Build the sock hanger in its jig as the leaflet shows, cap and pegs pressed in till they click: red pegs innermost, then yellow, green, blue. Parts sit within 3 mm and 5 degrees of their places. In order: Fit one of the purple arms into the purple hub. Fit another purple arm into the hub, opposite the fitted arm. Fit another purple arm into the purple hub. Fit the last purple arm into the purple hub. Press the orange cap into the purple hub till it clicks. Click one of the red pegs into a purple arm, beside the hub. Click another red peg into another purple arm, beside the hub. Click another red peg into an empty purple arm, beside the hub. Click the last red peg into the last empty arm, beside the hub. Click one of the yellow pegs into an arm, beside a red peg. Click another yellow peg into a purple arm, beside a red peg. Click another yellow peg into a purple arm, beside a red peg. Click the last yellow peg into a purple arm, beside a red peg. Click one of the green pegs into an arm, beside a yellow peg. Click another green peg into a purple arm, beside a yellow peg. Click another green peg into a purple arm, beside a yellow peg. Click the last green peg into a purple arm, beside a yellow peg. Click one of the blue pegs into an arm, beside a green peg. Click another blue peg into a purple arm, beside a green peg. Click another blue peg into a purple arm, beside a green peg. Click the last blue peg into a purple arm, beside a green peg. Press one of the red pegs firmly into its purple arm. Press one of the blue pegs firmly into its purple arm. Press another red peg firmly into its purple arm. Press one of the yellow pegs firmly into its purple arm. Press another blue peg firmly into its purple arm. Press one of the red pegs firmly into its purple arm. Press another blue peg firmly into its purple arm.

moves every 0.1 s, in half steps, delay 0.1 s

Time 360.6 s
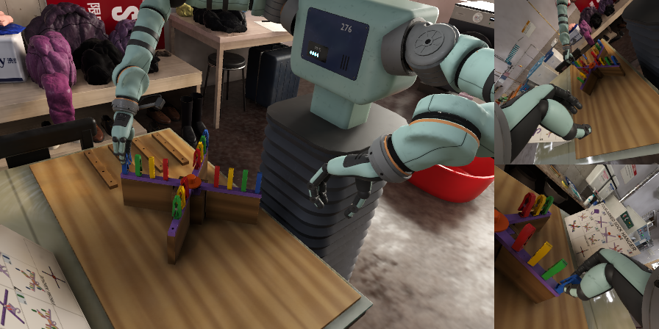C534 R435634452498600493489493401006t513526605i513551606m505538553e455545531 L545590364500600501585501447031t512482604i518439605m504438605e632548372

R504500501500512500500i501492498
R503500503500512500500t503509498
R500500503500510500500m500499501
R500500503500506500500
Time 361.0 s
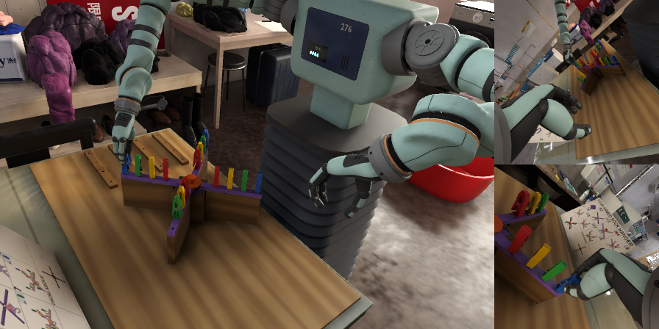C534 R436634452497600493481493402006t513526605i513551606m505538553e456540526 L545590364500600501585501447031t512482604i518439605m504438605e632548372

R500500503500504500500t502508498
hold
hold
R503500503500494500500
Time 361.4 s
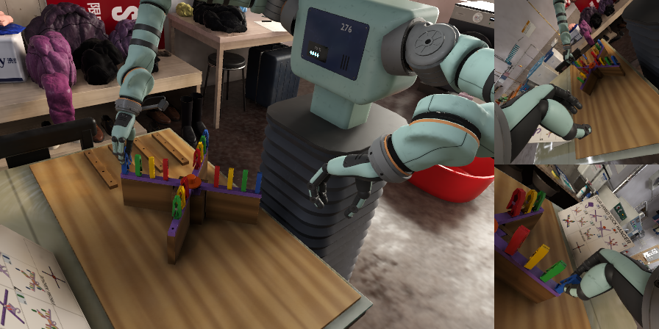C534 R435634452497600493478493403006t513526605i513551606m505537554e456538524 L545590364500600501585501447031t512482604i518439605m504438605e632548372

R503500503500486500500
R500500503500482500500
R499500504500482500500
R499500504498484499500
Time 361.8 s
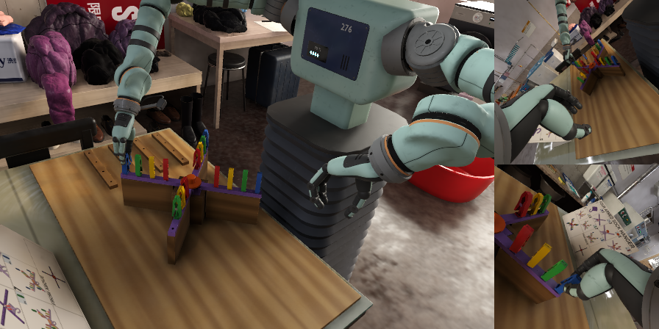C534 R436634452497600493487493401006t514526605i513551606m505537554e455543529 L545590364500600501585501447031t512482604i518439605m504438605e632548372

R500500503498488499500
hold
hold
Rt499507498
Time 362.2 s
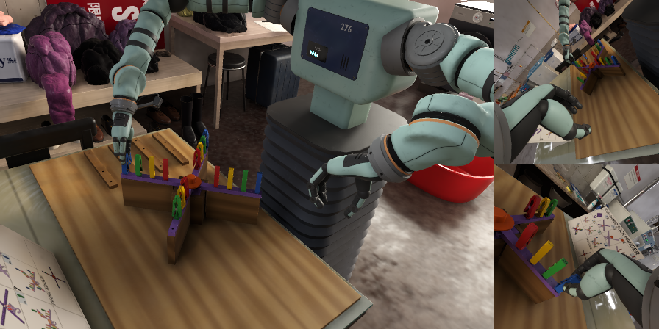C534 R435634452499600493496493400006t515526605i513551606m505537554e455549534 L545590364500600501585501447031t512482604i518439605m504438605e632548372

hold
hold
R502500504500496500500
R502500504500494500500
R500500503499494502500
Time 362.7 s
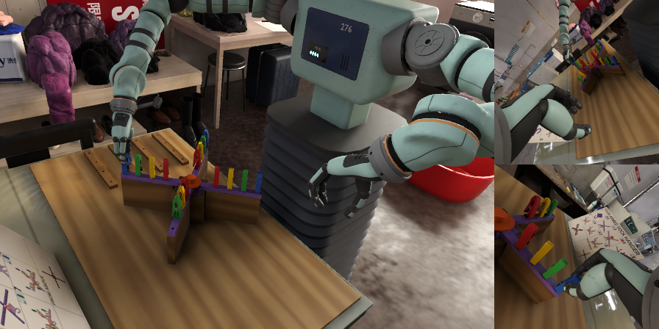C534 R436634452499600493497493400006t515526605i513551606m505537554e455550534 L545590364500600501585501447031t512482604i518439605m504438605e632548372

R500500503500492500500
R500500503500494500500
R502500501500496500500t498507498i502490497
hold
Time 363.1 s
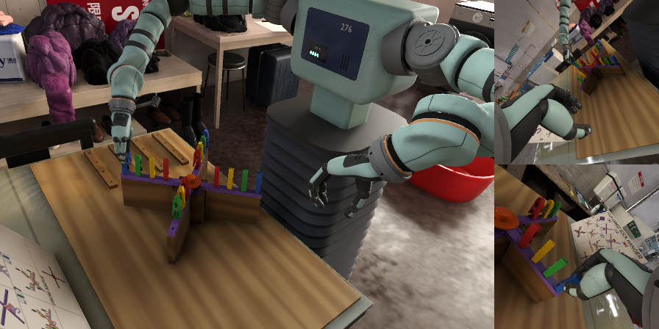C534 R435634452499600493501493400006t515526605i513551606m505537554e455552535 L545590364500600501585501447031t512482604i518439605m504438605e632548372

hold
hold
R502498504t499504499i500495499
Rt501500500i499500500
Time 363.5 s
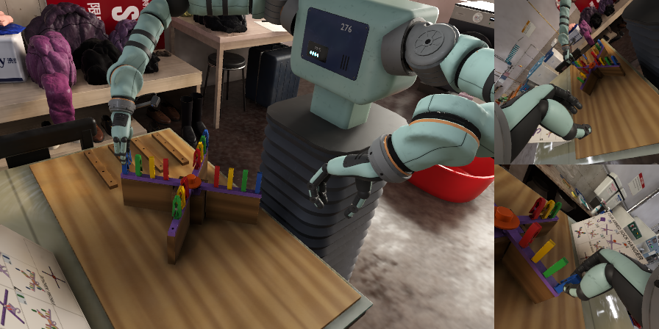C534 R435634452499600493502493400006t514526605i513551606m505537554e455552535 L545590364500600501585501447031t512482604i518439605m504438605e632548372

R502496501t500499500i500501500
R502492501t500498500i500501500
R500480503t500498500i500502500
R500466506500502500500t500497500i500503500
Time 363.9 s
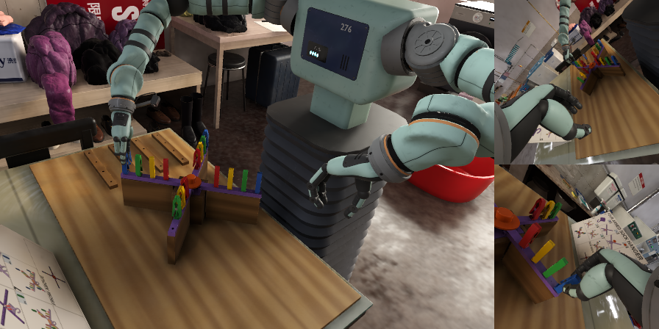C534 R435634452499600493502493400008t514524605i513553606m505537554e455551535 L545590364500600501585501447031t512482604i518439605m504438605e632548372

R496456523500512500500t499494500i500507499m500500502
R491454545503526500500t499497500i500505499m500500504
R487476568504540498500t499499500
R481498586503552497500m500498504
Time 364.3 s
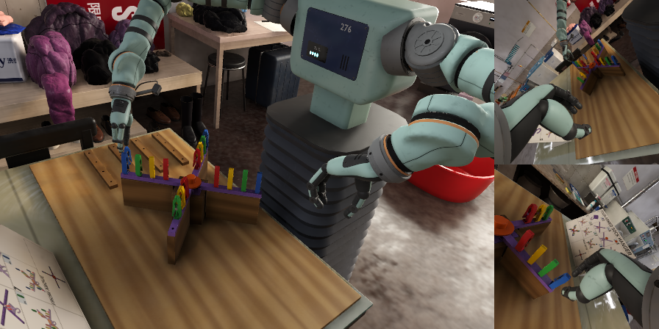C534 R434626457498600494492494401016t514519605i513558606m505537556e455540538 L545590364500600501585501447031t512482604i518439605m504438605e632548372

R474516597504558498500m500499504e516420466
R470528599505560497500m500499503e508468488
R470544596507560498500i500499500m500500502e498508514
R474556591507554498500e493532523
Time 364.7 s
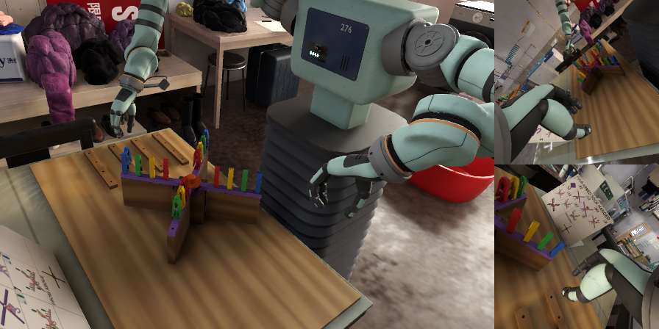C534 R429629477499600496451496413015t513520605i513559605m505536560e458525536 L545590364500600501585501447031t512482604i518439605m504438605e632548372

R480568578504544498500m500501501e490552523
R486572562501536498500m500501501e491564526
R491558537503522500500e496558520
R497538516503510500500e497546513
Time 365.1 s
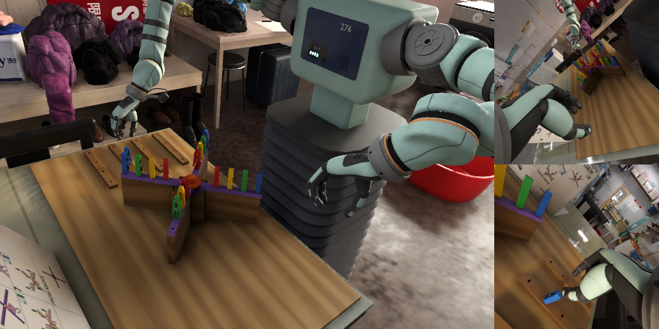C534 R424643494500600499424499435015t513520605i513559605m505536562e456536543 L545589364500600501585501447031t512482604i518439605m504438605e632548372

R502520504
R503510503
hold
R502498501e501510508
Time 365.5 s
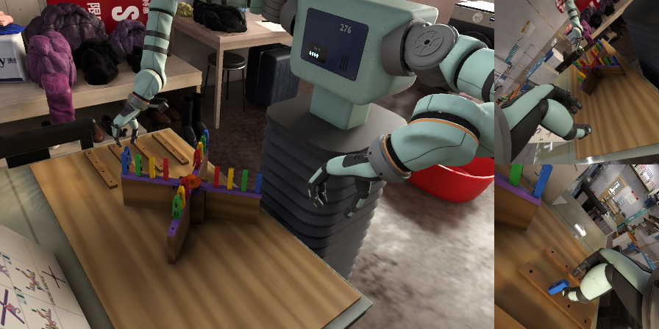C534 R424649496500600500421500438015t513520605i513558605m505536562e456542545 L545590364500600501585501447031t512482604i518439605m504438605e632548372

Re501510508
hold
R502498501
hold
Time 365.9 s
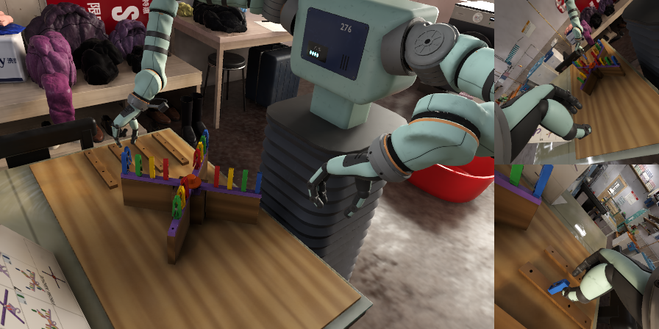C534 R424650496500600500421500438015t513520605i513558605m505536562e456543546 L545590364500600501585500447031t512482604i518439605m504438605e632548372

R502498501
R502506501
R502514501
R500522503e500530506
R500524503t500504500i500497500e500534506
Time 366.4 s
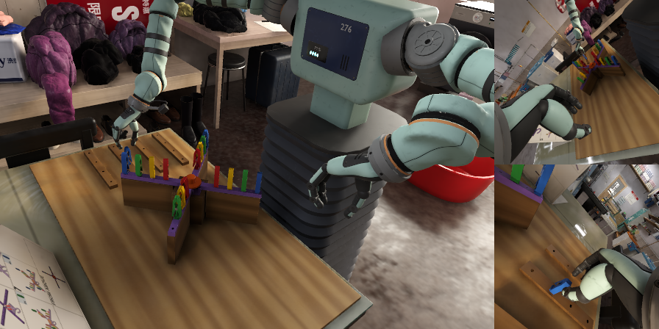C534 R424652496500600500421500438015t513520605i513558605m505536562e456545546 L545590364500600501585501447031t512482604i518439605m504438605e632548372

R500520503t499506500i500495500e500524497
R502512501i500494500
R503506500t499505500i500494500
Rt500505500i500494500
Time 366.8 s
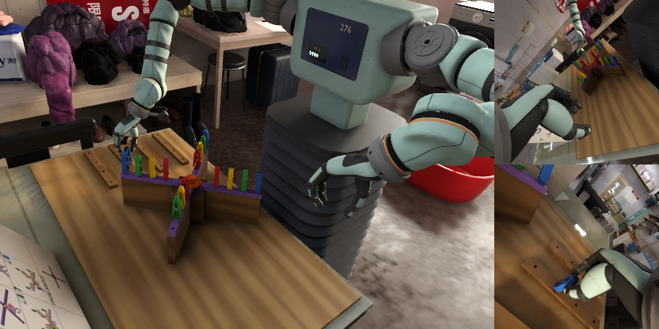C534 R424657496500600500421500438008t513525605i513554606m505536562e456550546 L544590364500600501585500447031t512482604i518439605m504438605e632548372

Rt500502499i500497499
R500498503t501506498i501494498m500500499
Rt502510496i502490496m500500497
Rt502511496
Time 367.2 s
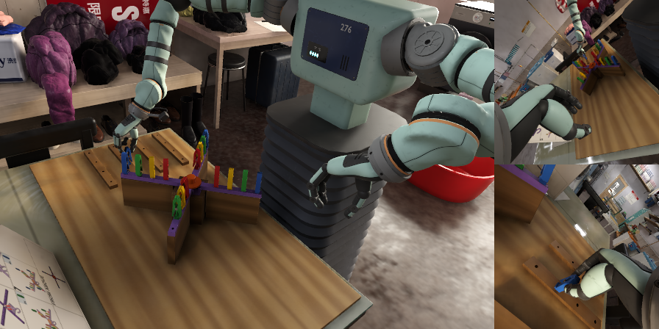C534 R424657496500600500421500438005t512526605i513551605m505537562e456551546 L545590364500600501585501447031t512482604i518439605m504438605e632548372

R502496501t501511497m500500497
R502486501t500510497m500500497
R503474500t501509498i501491498
R505454497i501492498m500500497
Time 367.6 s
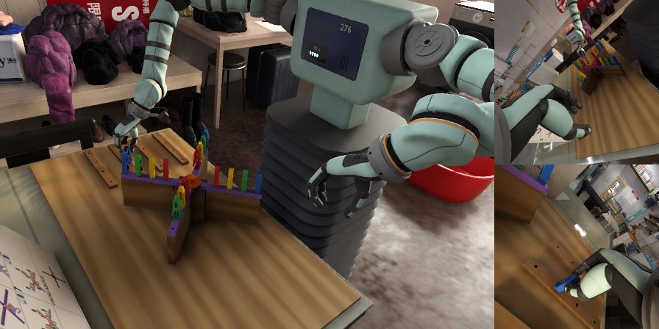C534 R424656496500600500421500438005t513527604i513551605m506537558e456550547 L544590364500600501585500447031t512482604i518439605m504438605e632548372

R508434491500504500500t501508498e502454510
R515422473500508500500m500500498e504450511
R524414457500510500500m500500498e506450505
R533418447500512500500m500501498e504460495
